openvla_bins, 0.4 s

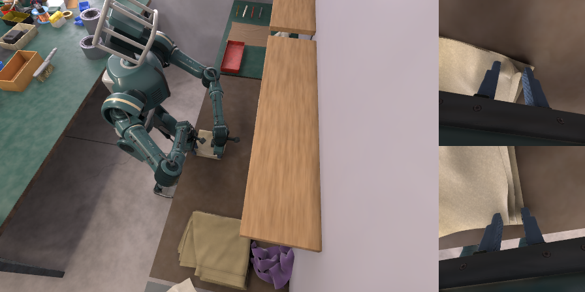R -132 22 1311, 18 52 84, -18 85 -49, 30. L 3 39 1299, 0 50 87, -18 85 -49, 34. Base. Camera 1929, 0 -53 -85

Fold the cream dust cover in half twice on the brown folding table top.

126 136 118 118 126 129 69 126 137 118 117 127 129 79 128 128 128
